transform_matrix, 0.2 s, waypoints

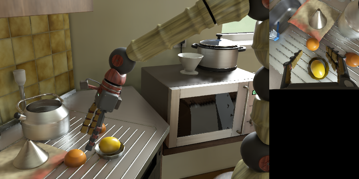R 538 214 79, 32 27 -91, 67 -74 1, 93. Camera 53 769 505, 46 -82 -34, -87 -49 0
matrix: 0.667 0.674 0.317 0.538 0.615 -0.739 0.275 0.214 0.420 0.012 -0.908 0.079; gripper: 0.093

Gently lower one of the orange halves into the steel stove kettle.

matrix: 0.738 0.628 0.246 0.553 0.599 -0.778 0.190 0.232 0.311 0.007 -0.950 0.071
